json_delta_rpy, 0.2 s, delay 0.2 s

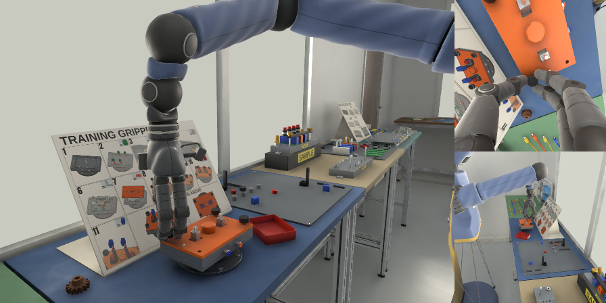R 626 254 80, -3 2 -100, -88 48 3, 10, tips 0 -16 176, 15 17 178, -15 15 177. Base. Camera 185 646 342, 59 -79 -19, -80 -60 -1

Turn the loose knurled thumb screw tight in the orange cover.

{"arm": {"position": {"x": -1.4, "y": -0.3, "z": -0.8}, "rotation": {"roll": 0.2, "pitch": 0.1, "yaw": -20.8}, "grip": 0.00}}
